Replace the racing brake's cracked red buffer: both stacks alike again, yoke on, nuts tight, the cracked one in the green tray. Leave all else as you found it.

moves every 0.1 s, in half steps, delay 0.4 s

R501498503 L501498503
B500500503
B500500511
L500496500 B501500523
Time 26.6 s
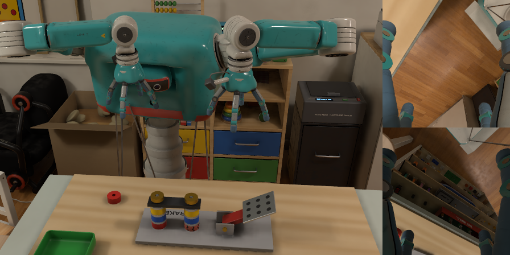C530 R459629523500600500597500477126t500427623i572500623m500572623r428500623e386579521 L532621489500600500402500522126t500573623i573500623m500427623r427500623e597580517

L502496504 B501501535
B501502545
R501498498 B501503552
R501498498 B501505560
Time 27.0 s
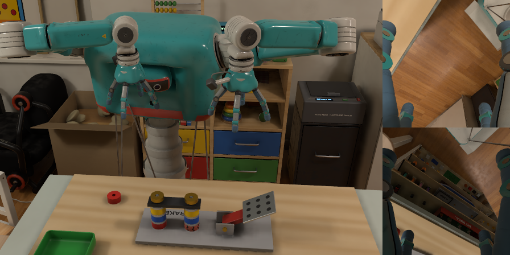C530 R460629523500600500598500479126t500427623i572500623m500572623r428500623e387579520 L533621490500600500402500520126t500573623i573500623m500427623r427500623e598580519

L502498501 B502507566
B502509570
R503498499 B502511569
B502514571
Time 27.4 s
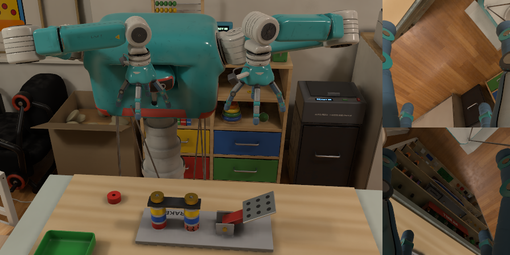C530 R469629521500600500600500493126t500427623i572500623m500572623r428500623e395579510 L546621500500600500400500506126t500573623i573500623m500427623r427500623e605580535

B502516573
B502519570
L500498500 B503521568
B504524564
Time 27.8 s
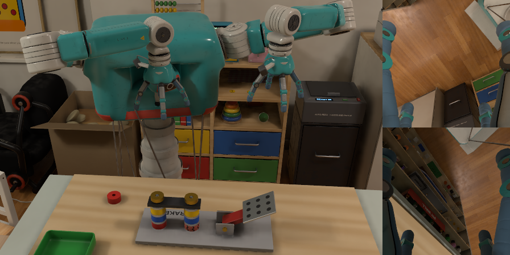C530 R482629521500600500599500516126t500427623i572500623m500572623r428500623e413579494 L562621517500600500401500484126t500573623i573500623m500427623r427500623e612580564

B506526557
B506528546
B506530528
B504531520
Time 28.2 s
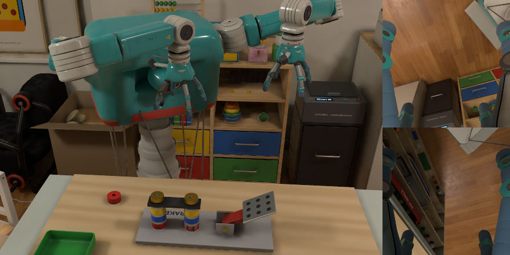C530 R496629524500600500593500537126t500427623i572500623m500572623r428500623e434579482 L575621538500600500407500462126t500573623i573500623m500427623r427500623e612580595

L500496500 B503533512
B503533509
hold
hold
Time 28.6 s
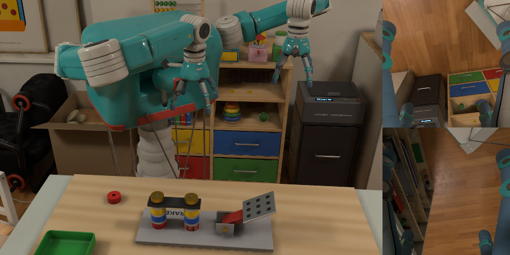C530 R505629526500600500586500551126t500427623i572500623m500572623r428500623e452579475 L581621552500600500414500449126t500573623i573500623m500427623r427500623e609580617

hold
hold
hold
hold
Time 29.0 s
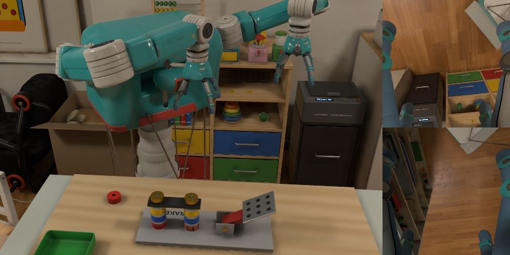C530 R506629527500600500585500552126t500427623i572500623m500572623r428500623e456579474 L582621553500600500415500447126t500573623i573500623m500427623r427500623e608580620

R499486490500516500500t500502500i499500500m500499500r501500500 B500500500
R498476473500532500500t500510500i490500500m500490500r510500500
R494476448500538500500t500512500i488500500m500488500r512500500
R494484417500538500500t500510499i489500499m500489499r511500499
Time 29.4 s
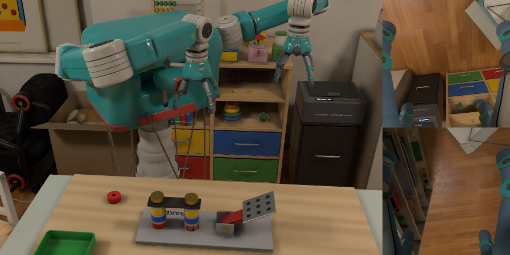C530 R506629527500600500585500552126t500427623i572500623m500572623r428500623e455579474 L582621553500600500415500447126t500573623i573500623m500427623r427500623e608580619

R494494401500538500500t500507499i490500499m500490499r510500499
R494498398500538500500t500506500i489500500m500489500r511500500
R492498397497536501500t500505500i488500500m500488500r512500500
R493500395497536501500t500506500i488500500m500488500r512500500
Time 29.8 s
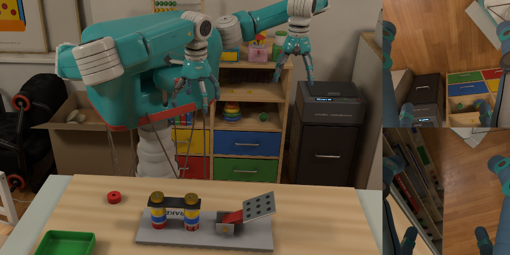C530 R505625518500600500595500531111t500438623i562500624m500562624r438500624e450577473 L582621553500600500415500447126t500573623i573500623m500427623r427500623e608580619

R493500395500538500500t500507500i488500500m500488500r512500500e459504487
R493500395500538500500t500508500i488500500m500488500r512500500
R493498395498538499500t500509500i488500500m500488500r512500500
R493500395498538499500t500509500i488500500m500488500r512500500
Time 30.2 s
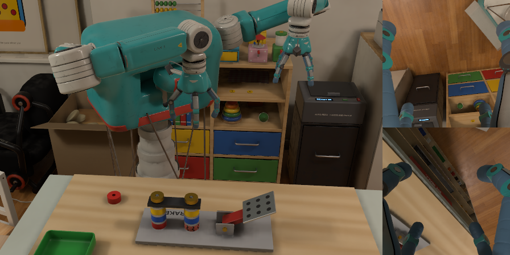C530 R504625494500600500600500503091t500445623i549500623m500549623r451500623e438579467 L582621553500600500415500448126t500573623i573500623m500427623r427500623e608580619

R493500395500536500500t500511500i495500500m500495500r505500500
R495500396500536500500t500512500i495500500m500495500r505500500
R495500396497538501500t500511500
R494502398497538501500t500508498i484500495m500484495r516500495
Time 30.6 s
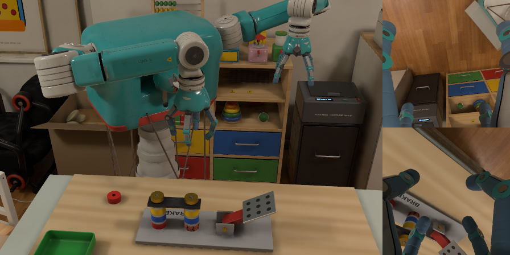C530 R502625471500600500596500473067t500455623i536500623m500536623r464500623e431581464 L582621553500600500415500448126t500573623i573500623m500427623r427500623e608580619

R493506403498536499500t500502500i499500500m500499500r501500500e521502503
R493512411498536499500t500509497i488500496m500488496r512500496
R497518440498538499500t500500501i506500502m500506502r494500502
R498524468500544500500
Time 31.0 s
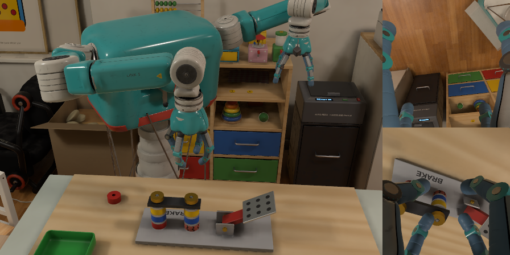C530 R501626447500600500585500447047t500469623i529500623m500529623r471500623e431583463 L582621553500600500415500448126t500573623i573500623m500427623r427500623e608580619

R498514487500568500500
R499502497497586501500
R501498503497560501500
hold
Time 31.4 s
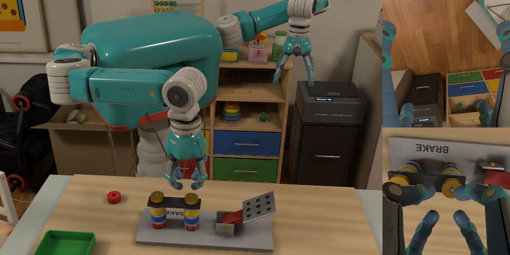C530 R500630431500600501566500425036t500474622i523500622m500523622r477500622e436585464 L582621553500600500415500448126t500573623i573500623m500427623r427500623e608580619

R499496502
hold
hold
hold
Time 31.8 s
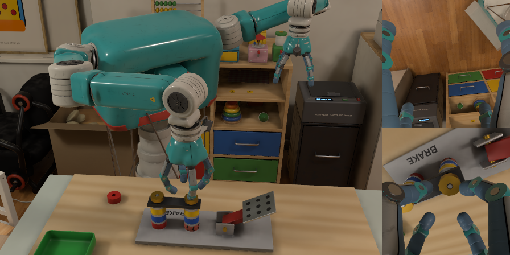C530 R500632430500600500525500403044t500471623i528500623m500528623r472500623e437586464 L582621553500600500415500448126t500573623i573500623m500427623r427500623e608580619

R499494502
R498494503
R498494503
hold
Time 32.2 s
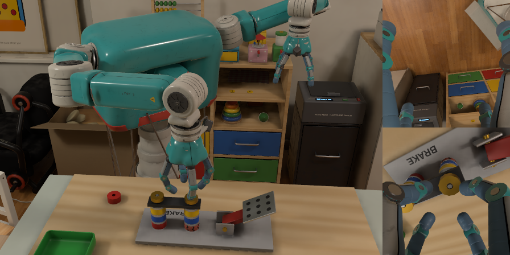C530 R500632429500600500525500403044t500471623i528500623m500528623r472500623e436586464 L582621553500600500415500448126t500573623i573500623m500427623r427500623e608580619

hold
R505504503500518500500t500503500i497500500m500497500r503500500
R510514506500534500500t500505499i493500498m500493498r507500498
R510526506500538500500t500503500i498500500m500498500r502500500
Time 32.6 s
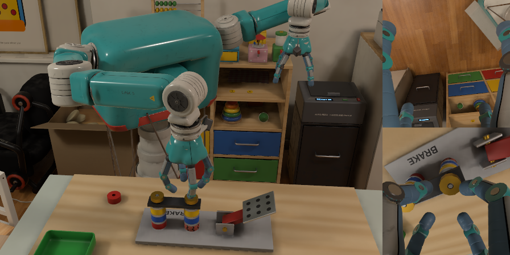C530 R500631430500600500525500403044t500471623i528500623m500528623r472500623e436586464 L582621553500600500415500447126t500573623i573500623m500427623r427500623e608580619

R507532504500536500500t500505499i493500498m500493498r507500498e502508501
R502530504500536500500t500502501i499500501m500499501r501500501
R501520503500536500500t500504501i497500501m500497501r503500501
R499510502500522500500t500504500i498500501m500498501r502500501
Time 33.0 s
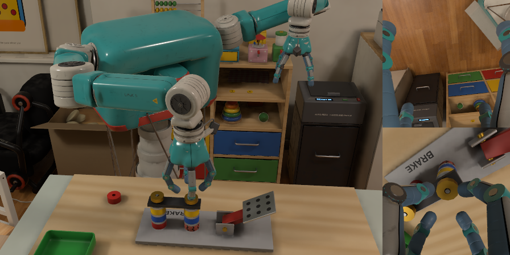C530 R502634430500600500509500400037t500474623i525500622m500525622r475500622e437587464 L582621553500600500415500447126t500573623i573500623m500427623r427500623e608580619

Rt500505500i496500500m500496500r504500500
Rt500505500i495500500m500495500r505500500
Rt500500499i495500500m500499500r501500500
R499496502498494499500t500504498i495500498m500494498r506500498
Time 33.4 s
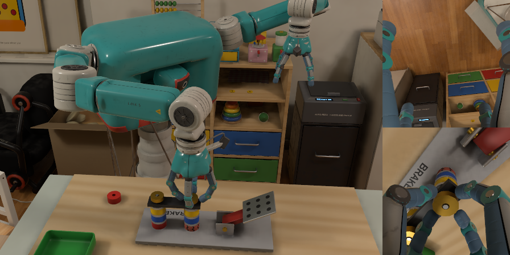C530 R502640431500600500483500401031t500478623i522500623m500522623r478500623e438589464 L582621553500600500415500447126t500573623i573500623m500427623r427500623e608581619

R499498502500458500500t500512494i485500492m500483492r517500492
R499498502501418498500t500519490i476500485m500474485r526500485
R499496502501400498500t500519489i474500484m500473483r527500483
R499496502500398500500i475500485m500474484r526500484
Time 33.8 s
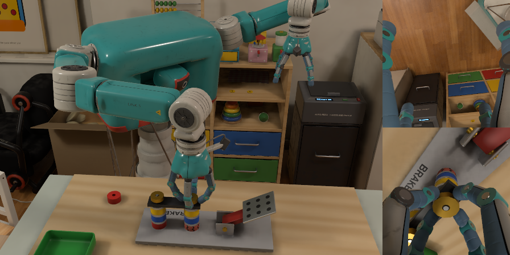C530 R502640431500600500483500402027t500480623i519500624m500521624r479500624e438589464 L582621553500600500415500447126t500573623i573500623m500427623r427500623e608581619

R500496500500398500500t500518490e502498501
R500494500500396500500
R500494500500396500500m500475485
R500496500500398500500
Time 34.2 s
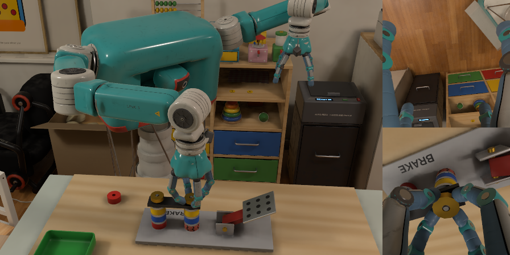C530 R502640431500600500542500409023t500482622i518500622m500518622r481500622e437591463 L582621553500600500415500447126t500573623i573500623m500427623r427500623e608581619

R500494500498398499500
R500494500499398497500e499500497
R500496500501398498500
R502494501500398500500
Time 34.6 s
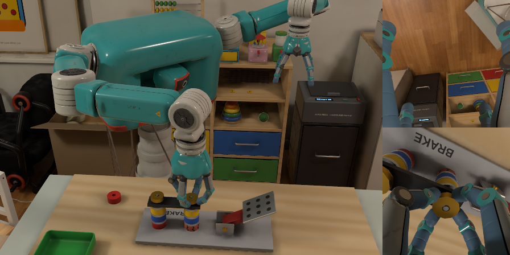C530 R502640431499600500594501465023t500482622i518500622m500518622r481500622e437591463 L582621553500600500415500447126t500573623i573500623m500427623r427500623e608580619

R502494501500398500500e503498502
R502494501500396500500
R502496501498396499500
R502496501499398497500
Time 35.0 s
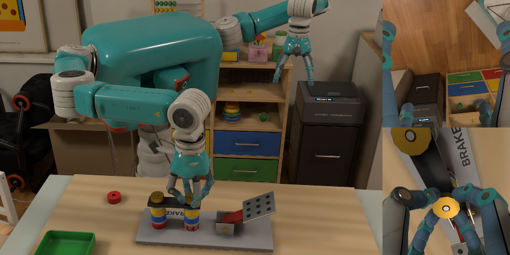C530 R502640431500600500591500540023t500482622i518500622m500518622r482500622e437592463 L582621553500600500415500447126t500573623i573500623m500427623r427500623e608581619

R502494501501398498500
R502494501500396500500e502498501
R501494503500396500500
R501494503500398500500t500514493i480500489m500480489r519500490
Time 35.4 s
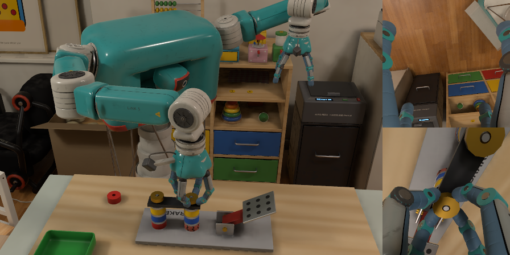C530 R502640431500600500536500593023t500482622i518500622m500518622r482500622e437593463 L582621553500600500415500447126t500573623i573500623m500427623r427500623e608580619

R501494503500398500500t500505498i493500497m500493497r507500497
R501494503501404498500t500499500i501500500m500501500r499500500e500500500
R501496503500440500500t500498500i502500500m500502500r498500500
Rt500497500i502500500m500503500r497500500
